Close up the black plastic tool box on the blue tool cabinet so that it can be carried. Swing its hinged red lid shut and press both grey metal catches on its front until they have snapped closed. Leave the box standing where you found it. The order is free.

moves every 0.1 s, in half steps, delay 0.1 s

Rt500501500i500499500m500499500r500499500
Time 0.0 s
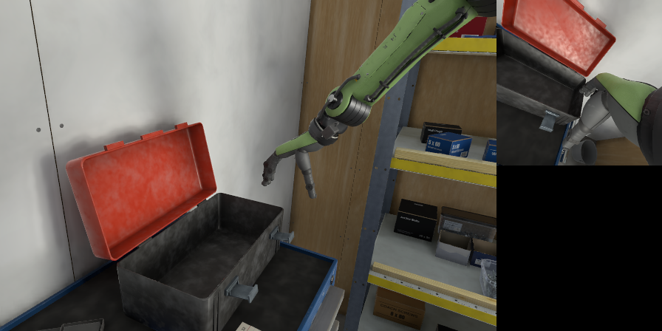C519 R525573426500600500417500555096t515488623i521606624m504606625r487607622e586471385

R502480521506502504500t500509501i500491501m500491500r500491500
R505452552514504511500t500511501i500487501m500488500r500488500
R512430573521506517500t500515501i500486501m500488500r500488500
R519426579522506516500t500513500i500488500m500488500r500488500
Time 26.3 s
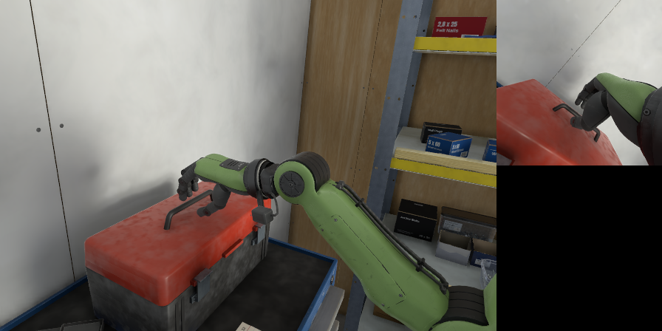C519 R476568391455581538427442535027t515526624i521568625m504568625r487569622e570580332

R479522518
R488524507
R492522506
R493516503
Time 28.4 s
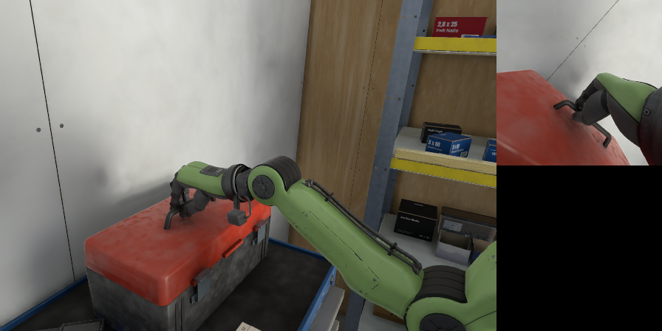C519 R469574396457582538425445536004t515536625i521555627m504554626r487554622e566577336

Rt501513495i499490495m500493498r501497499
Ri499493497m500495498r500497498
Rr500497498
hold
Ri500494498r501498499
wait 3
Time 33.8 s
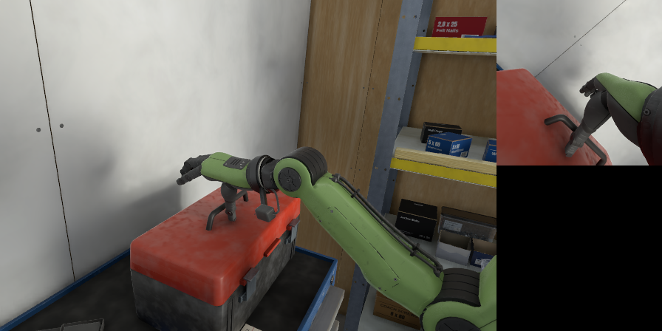C519 R481570400464580548421446529096t509482620i521606624m504606625r488607622e573579338

R499528503t508498500
R503520501t508499500
R507510497498502505500t509500500
R512496493496502506500t508499500
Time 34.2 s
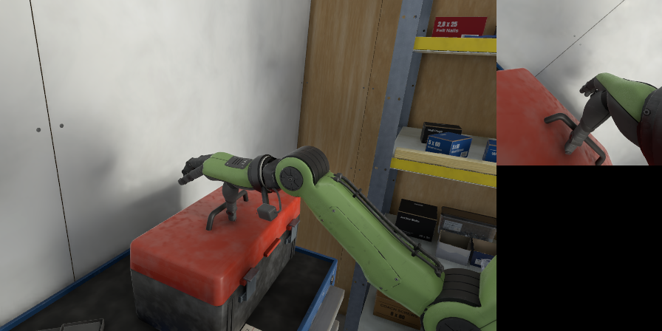C519 R482570400464580547421447530096t510486621i521606624m504606625r488607622e573579339

R522478486494504507500t506499500
R537460480491506510500t502501501
R549452477488508512500t499503502
R555452476485510511500t498503501
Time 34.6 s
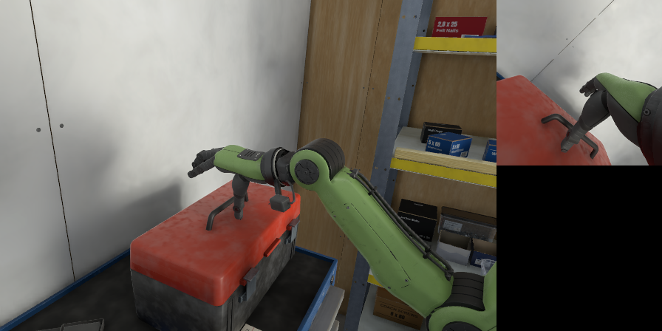C519 R488564397461581544425444536096t517486622i521606624m504606625r488607622e576581338

R555458476485510511500
R551464478487510510500t499500500
R548470479491508508500
R547474477492508508500
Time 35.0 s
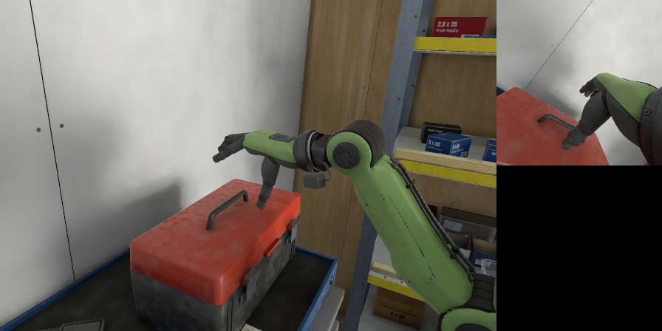C519 R499555391458582539433443547096t515487623i521606624m504606625r488607622e581582340

R547476477492506508500
R545482478494506507500
R536486482496504506500
R519494489497502503500
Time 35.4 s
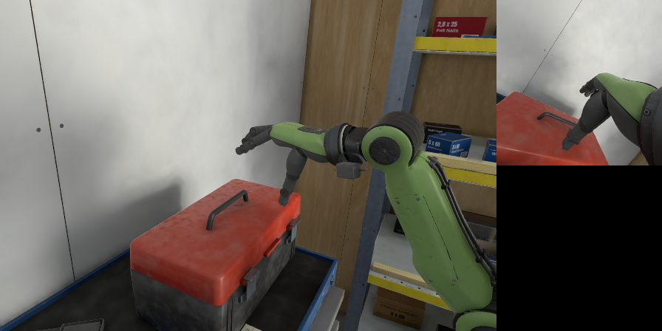C519 R509551387455581537438441552096t515488623i521606624m504606625r488607622e587584341

hold
hold
hold
hold
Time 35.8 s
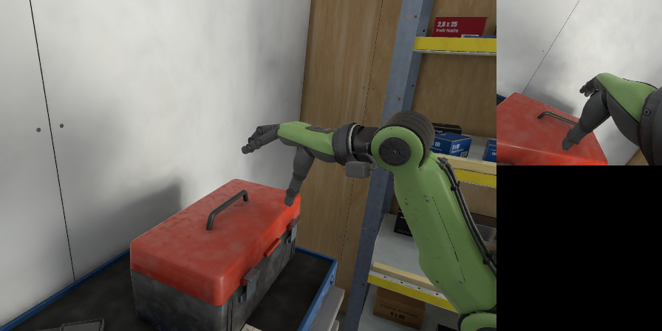C519 R510550386454581537439441553096t515488623i521606624m504606625r488607622e589584341

hold
R501502502
hold
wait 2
R504530514503500503500
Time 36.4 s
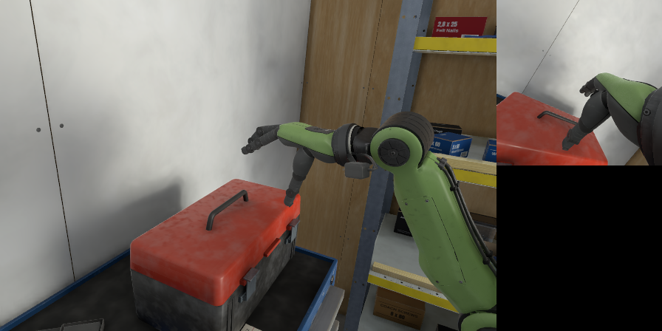C519 R510551386454581537439441553096t515488623i521606624m504606625r488607622e590584341

R508560529507500506500
R511572536508500508500
R509564535506498508500
R503558531505498507500
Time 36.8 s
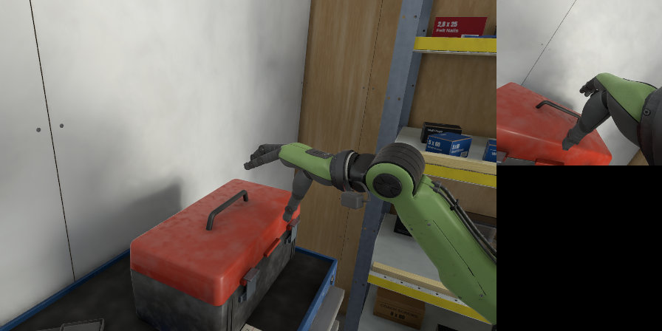C519 R512562392451577540442437551096t515488623i521606624m504606625r488607622e602586341

R498552529506498504500
R494546527
R493538525503500501500
R491524519501500502500
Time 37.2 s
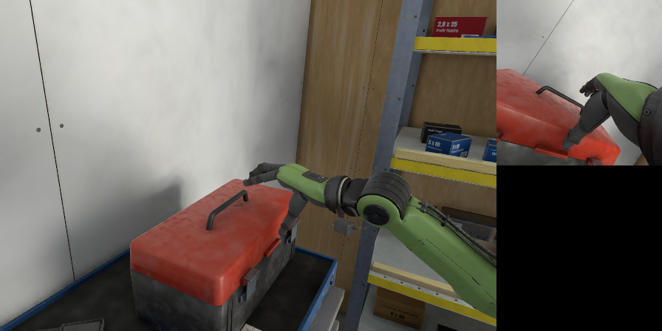C519 R511573398448575542443434548096t515488623i521606624m504606625r488607622e611586341

R488514512
R484506509
R482502510
R481500511
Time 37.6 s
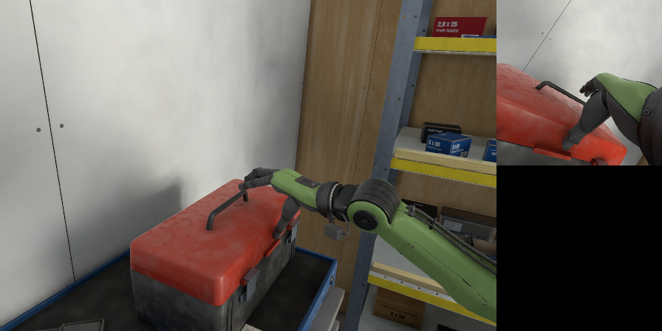C519 R508576401448574542443433548096t515487623i521606624m504606625r488607622e609586341

R477500512
R476500515500502500500t501502501
R480500513t501503501
R483500512
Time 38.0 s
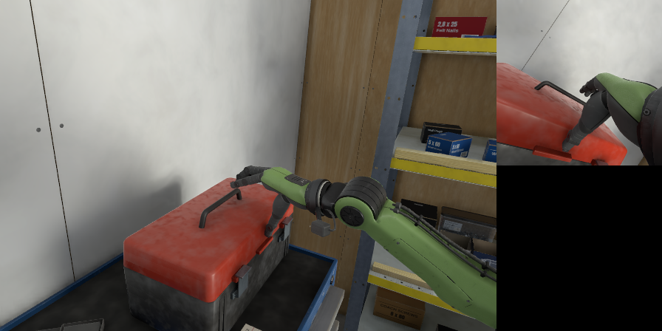C519 R504575403448575542443433548096t515486622i521606624m504606625r488607622e604586341

R484500509500500500500t501503501
R486500508
R488500507t501503501
hold
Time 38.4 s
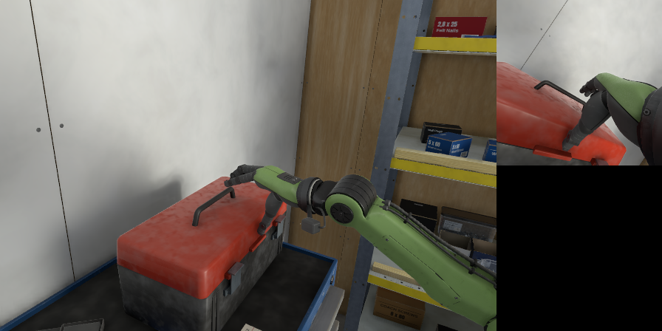C519 R501576405449575542443434549096t515487623i521606624m504606625r488607622e600585342

R497498503500500500500
R501500502t501503501
hold
hold
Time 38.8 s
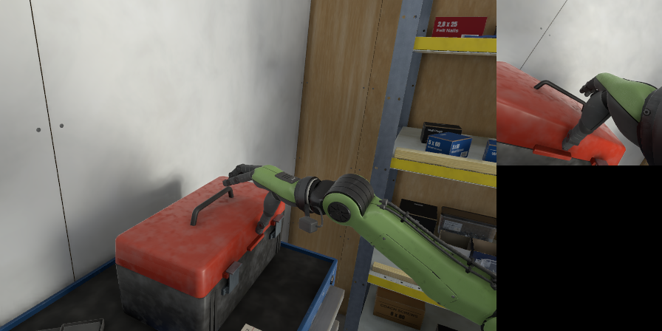C519 R500576405449575542443434549096t515488623i521606624m504606625r488607622e599585342

hold
Rt500503501
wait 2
R509494496
R519488489501500502500
R525484487t499500500
R529482485t499498499
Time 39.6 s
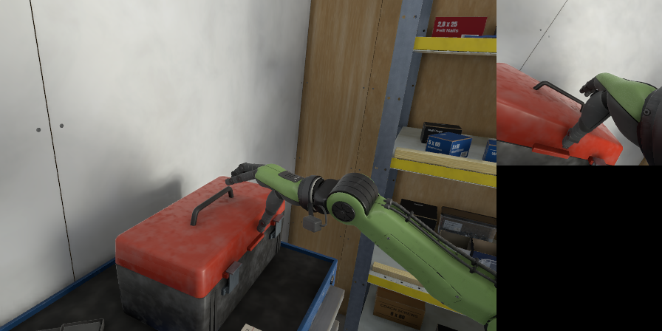C519 R502574404448574542443433548096t516490624i521606624m504606625r488607622e601585342

R528478484
R528476484
R527470482499502498500t500499500
R527466482498502496500
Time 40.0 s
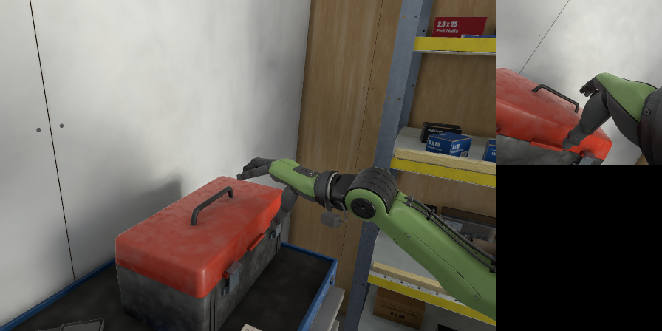C519 R508570401448574543444433549096t515488623i521606624m504606625r488607622e607585343

R529462481498504494500
R527462482498504494500
R517474488498504496500
hold
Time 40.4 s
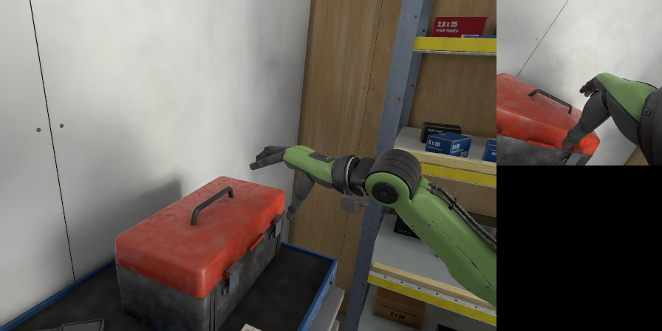C519 R515562397452576543443435551096t515488623i521606624m504606625r488607622e610584346

hold
hold
hold
hold
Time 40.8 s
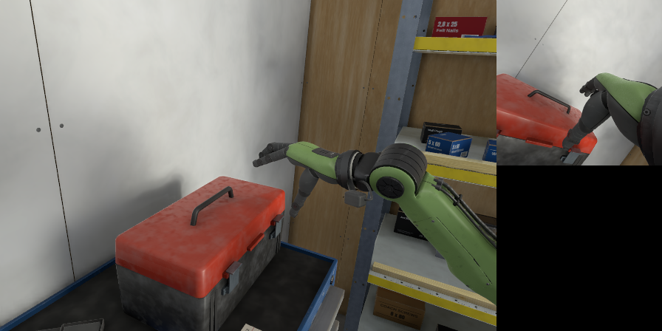C519 R515561397453577543443436552096t515488623i521606624m504606625r488607622e609583347

hold
hold
hold
hold
